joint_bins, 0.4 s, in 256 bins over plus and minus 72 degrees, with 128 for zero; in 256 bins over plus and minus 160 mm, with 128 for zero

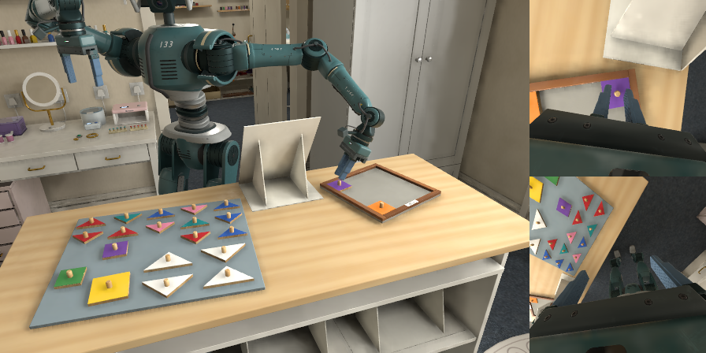R joints 119 10 -91 83 -62 97 -105, 416 17 405, 0 0 -100, 0 -100 0, 110. L joints 87 130 -128 68 -44 70 -129, 0 644 60, 31 -34 -89, -73 -68 1, 23. Torso joints 483. Base. Camera 1074 1006 613, -76 -47 -45, -51 86 -4

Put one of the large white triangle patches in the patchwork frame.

128 128 128 128 128 128 128 255 132 109 131 111 133 137 134 54 128 128 128 128
